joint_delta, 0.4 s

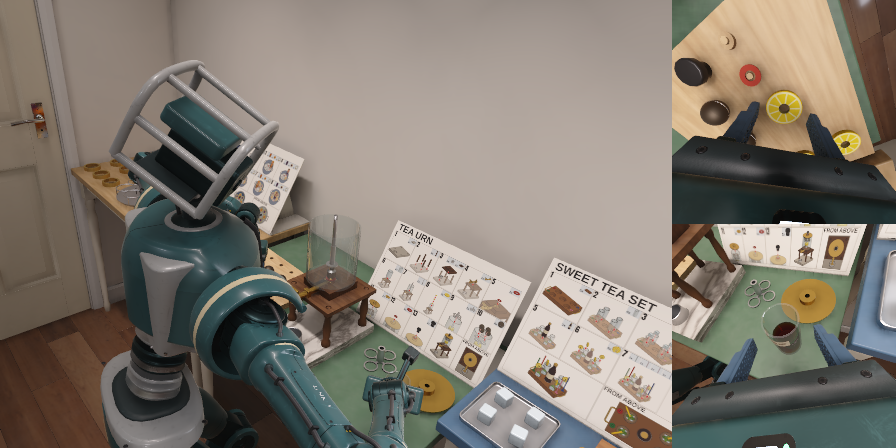R joints 73 92 -107 135 48 -17 20, 369 -241 122, 57 52 -64, 67 -74 0, 80. L joints 87 92 -114 125 -106 68 -87, 291 390 58, 0 -1 -100, -84 55 0, 67. Torso joints 357. Base. Camera -192 -808 907, 49 74 -45, 85 -52 7

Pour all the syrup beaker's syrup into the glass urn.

R420394510433212509772500 L500500500500500500500500 B500500500
